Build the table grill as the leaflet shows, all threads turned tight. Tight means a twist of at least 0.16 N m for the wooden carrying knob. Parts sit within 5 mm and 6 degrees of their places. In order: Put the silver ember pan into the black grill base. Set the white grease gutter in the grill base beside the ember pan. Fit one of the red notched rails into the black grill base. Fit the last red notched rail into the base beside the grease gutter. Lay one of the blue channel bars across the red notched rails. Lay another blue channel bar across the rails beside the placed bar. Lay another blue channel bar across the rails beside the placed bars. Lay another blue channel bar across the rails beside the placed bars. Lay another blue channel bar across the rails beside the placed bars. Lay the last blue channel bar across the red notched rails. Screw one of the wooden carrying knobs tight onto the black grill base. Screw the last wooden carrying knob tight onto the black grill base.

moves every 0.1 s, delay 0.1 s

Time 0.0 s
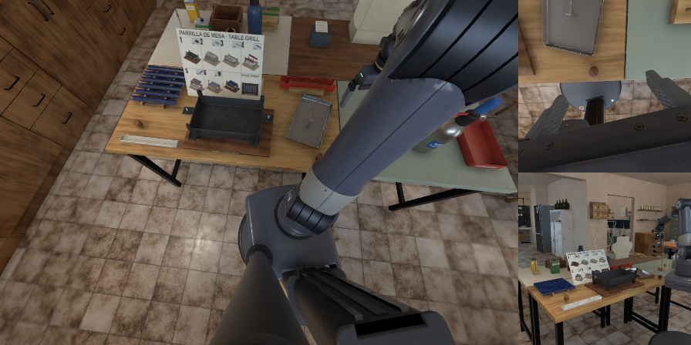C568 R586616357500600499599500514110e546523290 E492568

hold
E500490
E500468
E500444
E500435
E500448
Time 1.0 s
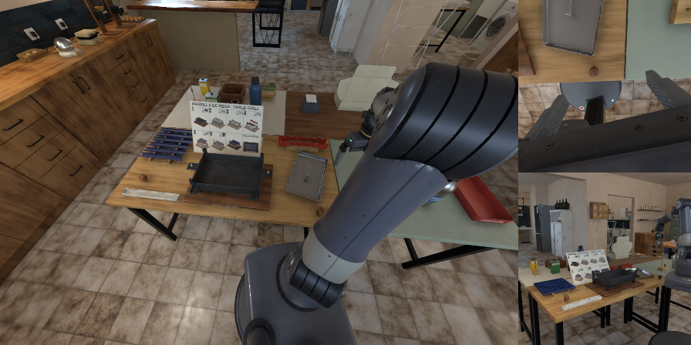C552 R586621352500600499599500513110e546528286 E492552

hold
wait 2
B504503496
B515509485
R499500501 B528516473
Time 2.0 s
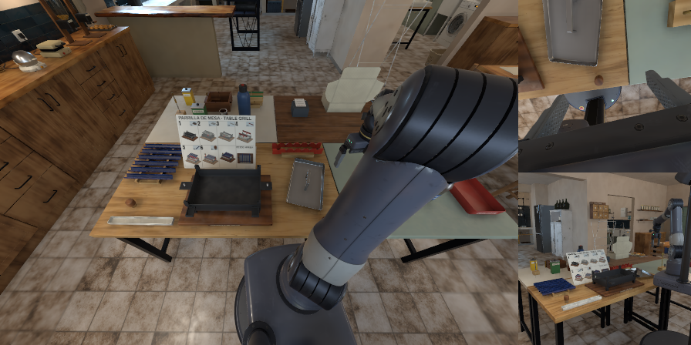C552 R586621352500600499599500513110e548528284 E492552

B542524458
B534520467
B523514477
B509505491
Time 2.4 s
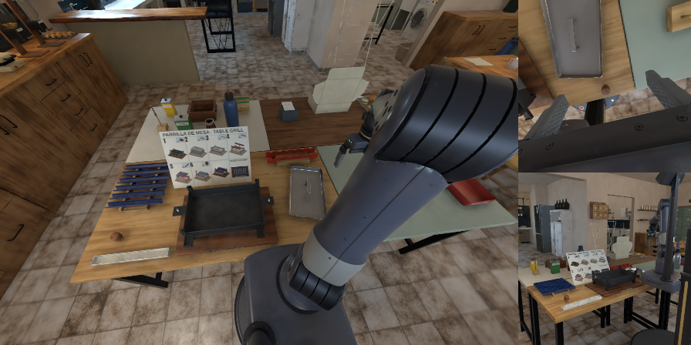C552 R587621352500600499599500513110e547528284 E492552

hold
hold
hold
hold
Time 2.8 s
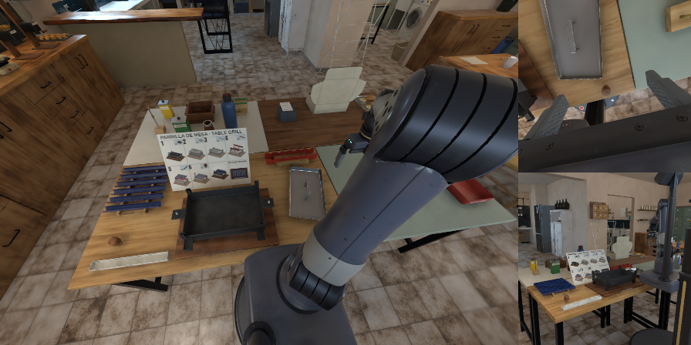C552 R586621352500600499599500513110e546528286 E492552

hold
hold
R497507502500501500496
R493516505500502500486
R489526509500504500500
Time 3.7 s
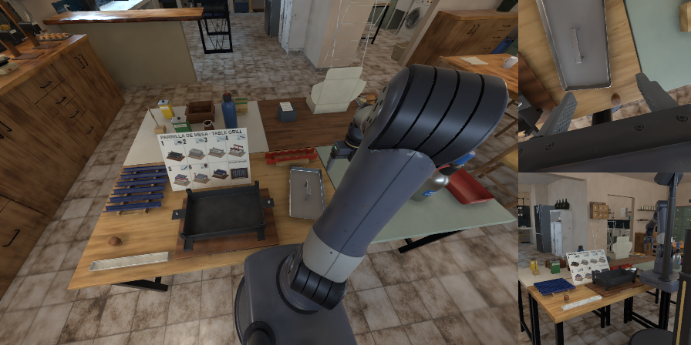C552 R580636357500600499600500506085e548531294 E492552

R482541515501507500487
R482541515500507500500
R482541514500506500489
R483539514501506501500
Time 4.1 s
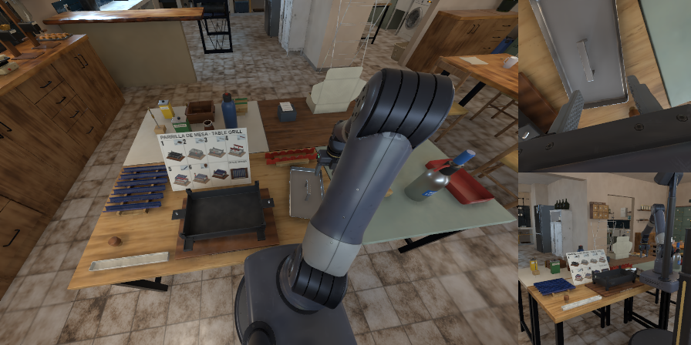C552 R572654364501600499600499496064e550537307 E492552

R485534512501505501495
R489526509500504500500
R492518506500503500500
R496508503
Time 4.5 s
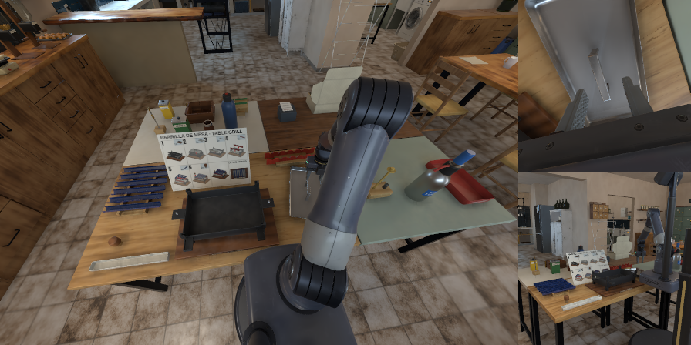C552 R566670369500600499599500488050e550544319 E492552

hold
hold
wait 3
R500499498
hold
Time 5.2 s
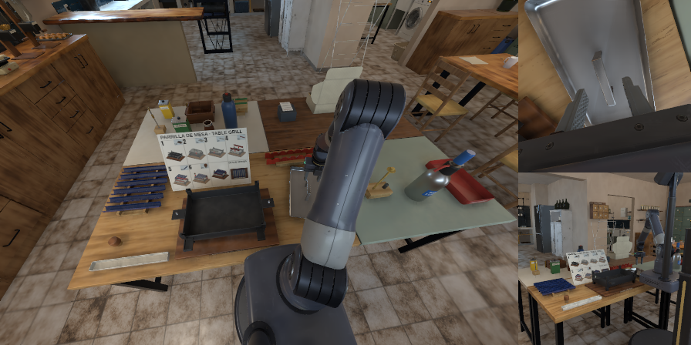C552 R565672370500600499599500487050e550546320 E492552

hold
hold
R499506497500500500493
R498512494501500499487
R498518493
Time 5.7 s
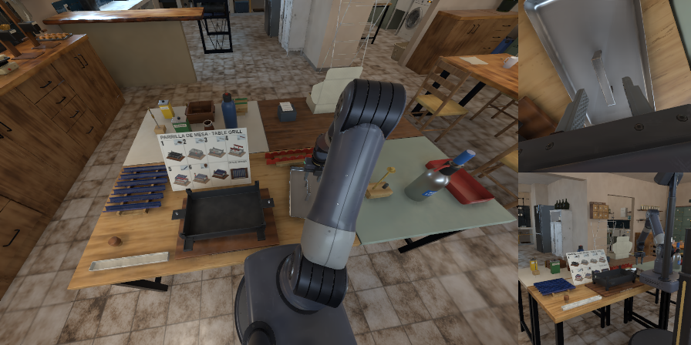C552 R565673370500600499599500487048e550546321 E492552

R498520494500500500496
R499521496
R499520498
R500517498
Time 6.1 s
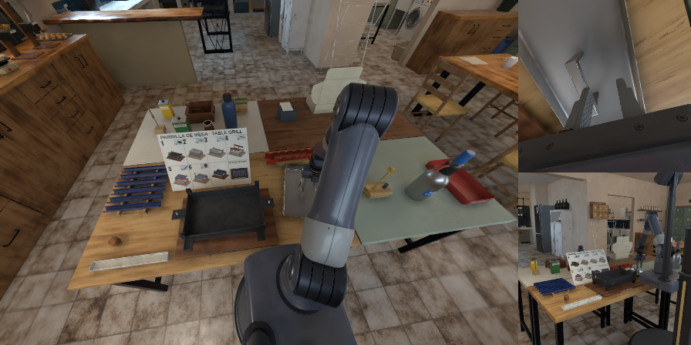C552 R564681367500600500599500487035e551550325 E492552

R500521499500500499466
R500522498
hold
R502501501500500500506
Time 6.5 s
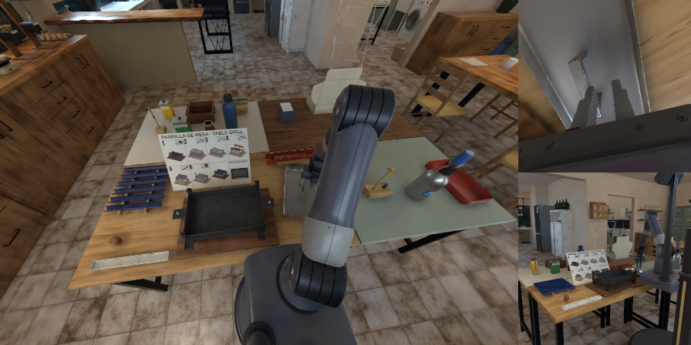C552 R563682369497600501599503487019e552551327 E492552

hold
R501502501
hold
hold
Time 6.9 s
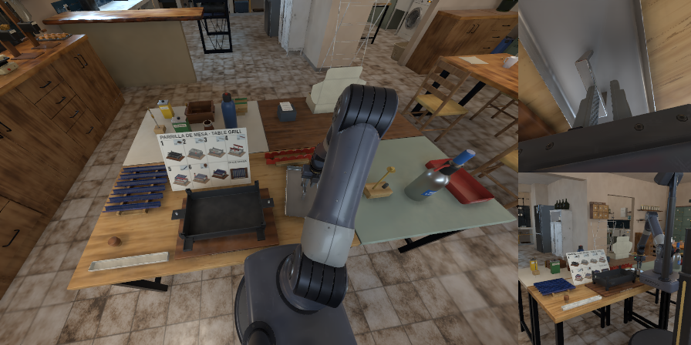C552 R563681368497600501599504487023e552550325 E492552

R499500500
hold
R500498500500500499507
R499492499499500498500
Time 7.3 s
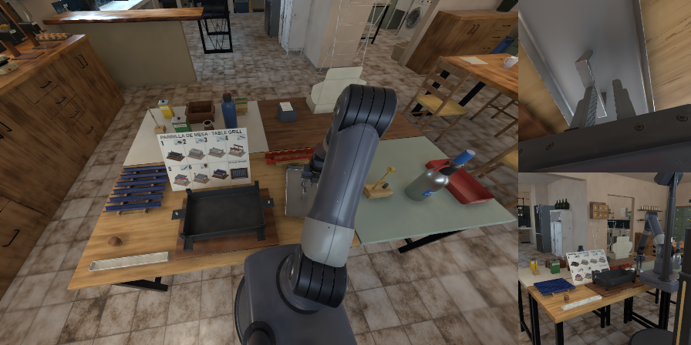C552 R563682368497600501599503487025e551550325 E492552

R496487500499501498513
R491489500
R487495500500500499500
R490498500
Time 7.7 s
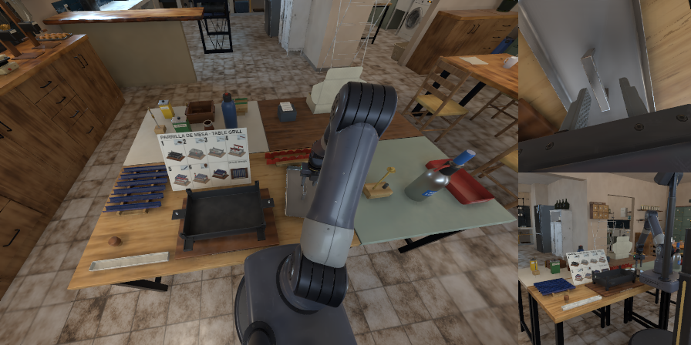C552 R561678368500600500599500486042e549548323 E492552

hold
hold
hold
R500505500500500500493
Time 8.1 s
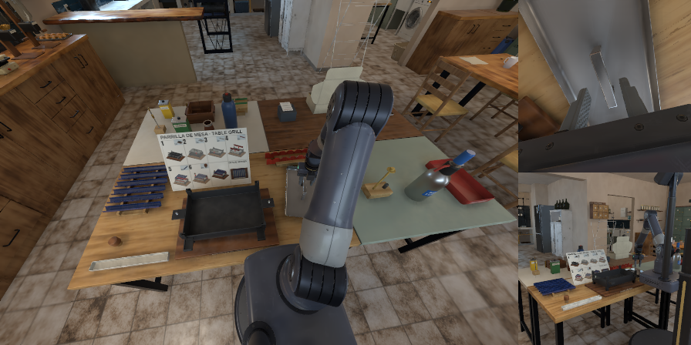C552 R558678368500600500599500486042e547547323 E492552

R500510500500500500492
R501514500
R501516500
R500516500
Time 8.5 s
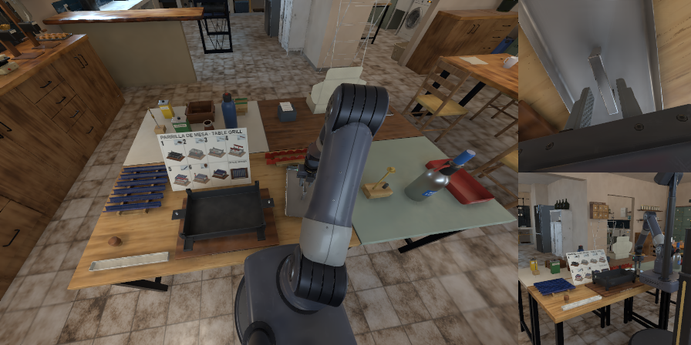C552 R559682368500600500599500486034e548550326 E492552

R500513499
R500507499
hold
hold
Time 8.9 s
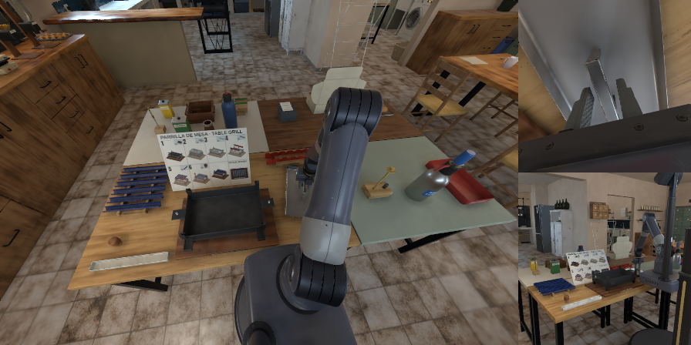C552 R558687368500600500599500486034e549553329 E492552

R500499500500500500466
hold
hold
hold
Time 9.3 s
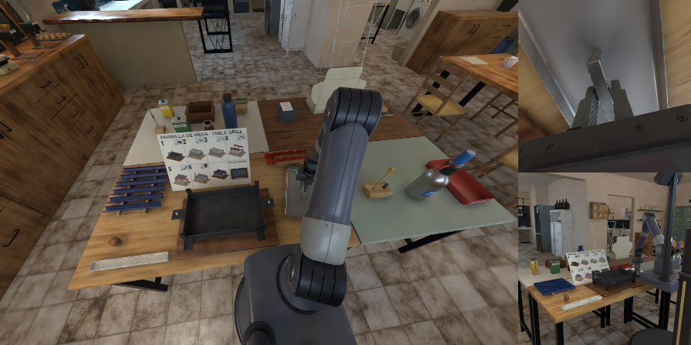C552 R558687368500600500599500486017e549553329 E492552

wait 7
R499500499
hold
hold
R499491499
R498480499500499500500
R492466497500492500500
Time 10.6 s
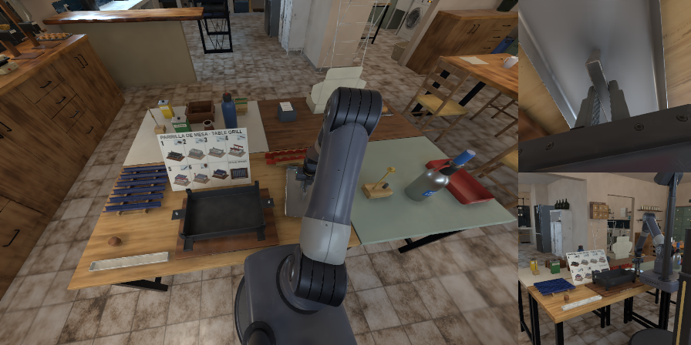C552 R558686368500600499599500486016e548553328 E492552

R485456493501485500500
R476453489501478500500
R471457487500473500500
R468459486500471500500
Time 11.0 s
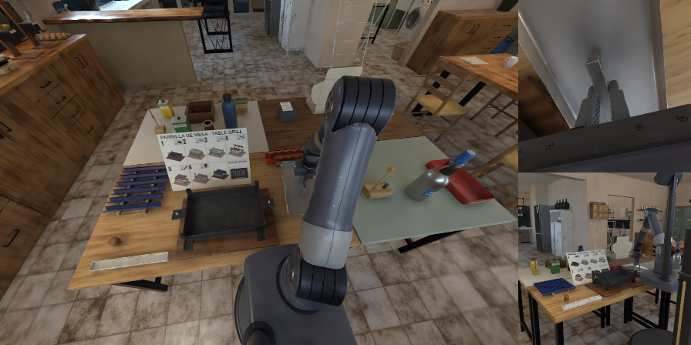C552 R552670366500600500600500507016e543542317 E492552

R468459486501470500500
R465462485501467500500
R462468483500465500500
R460478483500463500500
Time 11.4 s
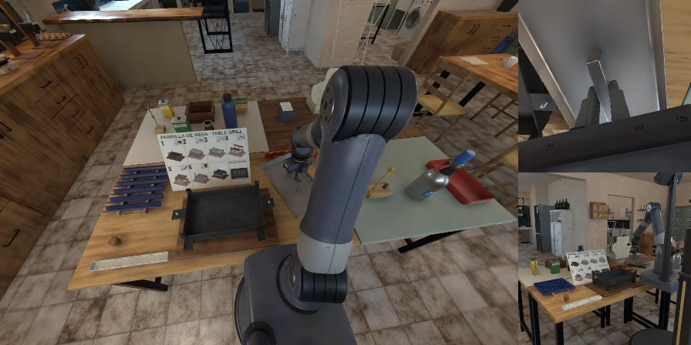C552 R538654360501600500585499552016e535533302 E492552

R459487483500462500500
R459493483500462500500
R459497482500462500500
R461499483500463501500
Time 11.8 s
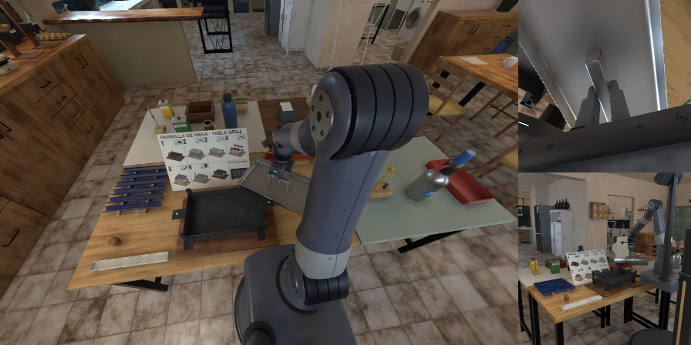C552 R520648353501600500543500590016e529529293 E492552

R463500484500465501500
R471500488500474500500
R481500492500483500500
R491499496500491500500
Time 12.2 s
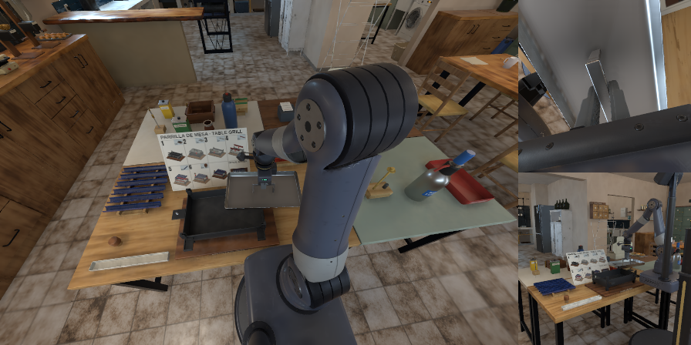C552 R504648347501600500494500600016e524529290 E492552

hold
R500498500
hold
hold
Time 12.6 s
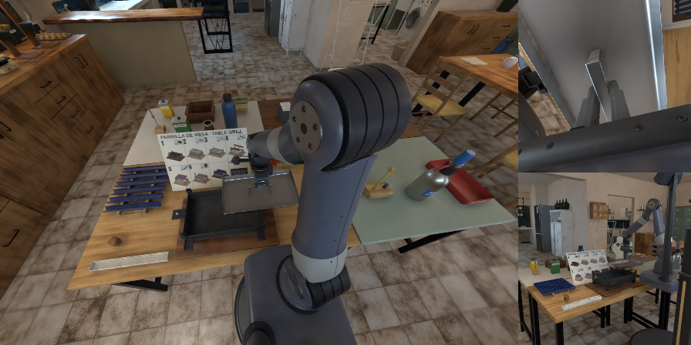C552 R502649346501600500486500599016e523529290 E492552

hold
R492497496
R481497493
R467496488
R458496485
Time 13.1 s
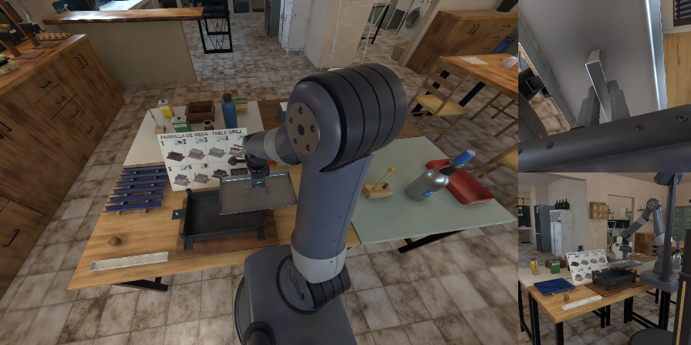C552 R498649344501600500486500599016e522529290 E492552

R452496483500500501500
R451497482
R451497482
R455501483
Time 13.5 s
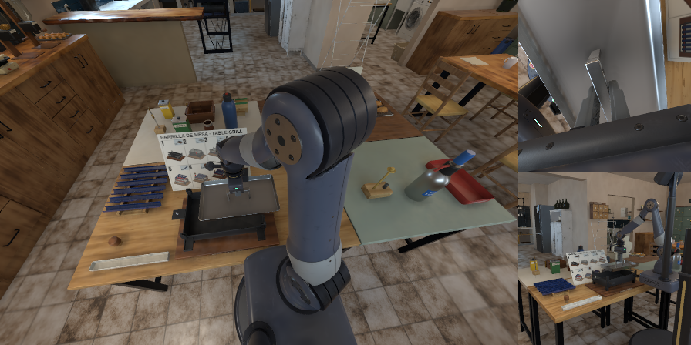C552 R478648338501600500487500599016e515530289 E492552

R469514488
R488529495
R498538499
R501537500
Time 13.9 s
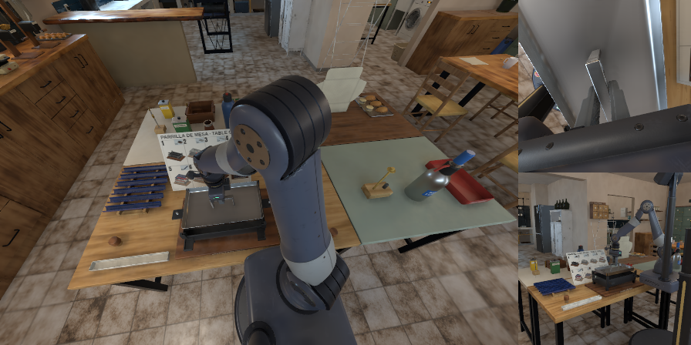C552 R464655333500600500486499599016e505534292 E492552

R501530500
R502521500
R502515499
R502511499
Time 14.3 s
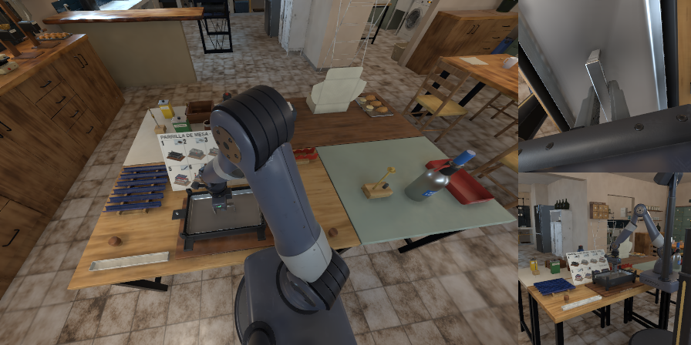C552 R464670333500600500486500599016e498540300 E492552

R501505499
hold
hold
R501501500
R501503500
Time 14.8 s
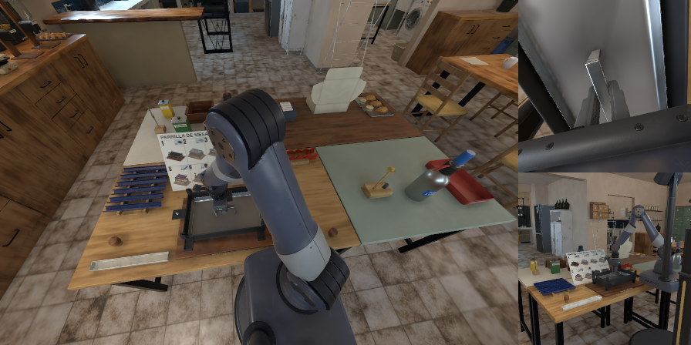C552 R464673333500600500486500599016e496542302 E492552

hold
hold
R501500500
R501500500500501500520
hold
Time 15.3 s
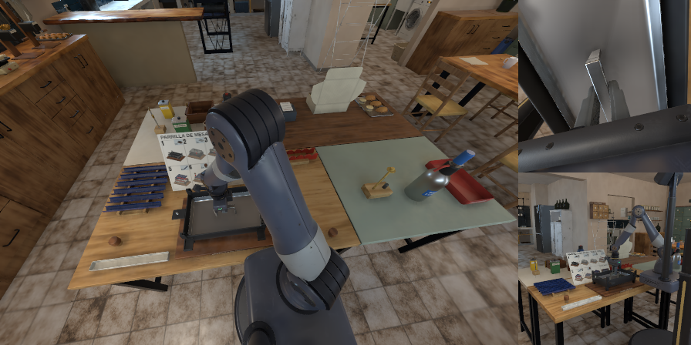C552 R464673333500600500486500599016e496542302 E492552

R501499499500500500500
R501499499
hold
hold
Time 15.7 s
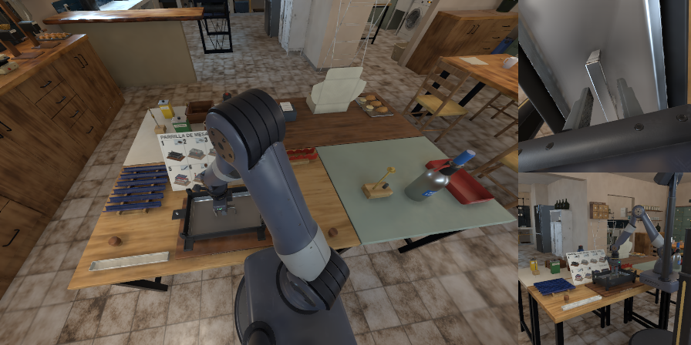C552 R464673333500600500487500599036e496542302 E492552

hold
R502499500
hold
R502499500
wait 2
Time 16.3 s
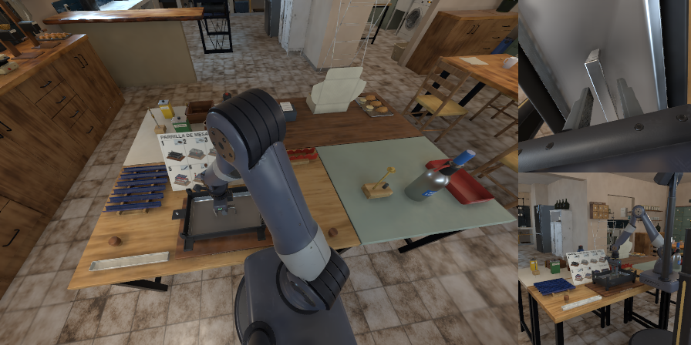C552 R464673333500600500487500599036e496542302 E492552

hold
R501490499
R500480498
R495470495
R488467491500500500504
